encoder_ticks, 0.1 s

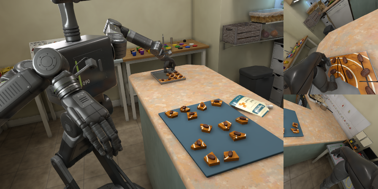R joints 66 64 -40 130 -113 98 -127, 399 -267 1133, 0 0 -100, 100 0 0, 96, tips 15 -12 123, 21 106 124, 4 106 125, -13 107 122, -28 104 102. L joints 76 141 -109 110 48 -41 77, 16 707 940, 1 0 -100, -16 -99 -1, 19, tips 17 -23 107, 18 -69 108, 7 -45 68, -10 -40 61, -21 -39 55. Torso joints 354. Base. Camera 781 -538 1458, -58 69 -42, 79 60 -10
2795,2774,1593,3522,759,3160,603,96,15,-12,123,21,106,124,4,106,125,-13,107,122,-28,104,102,2912,3648,804,3299,2596,1586,2920,19,17,-23,107,18,-69,108,7,-45,68,-10,-40,61,-21,-39,55,354,0,0,2048

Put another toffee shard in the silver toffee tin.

2795,2774,1592,3521,759,3160,602,96,15,-12,123,21,106,124,4,106,125,-13,107,122,-28,104,102,2896,3638,854,3367,2594,1528,2949,19,17,-23,106,18,-70,108,7,-44,73,-10,-40,63,-21,-39,57,354,0,0,2048
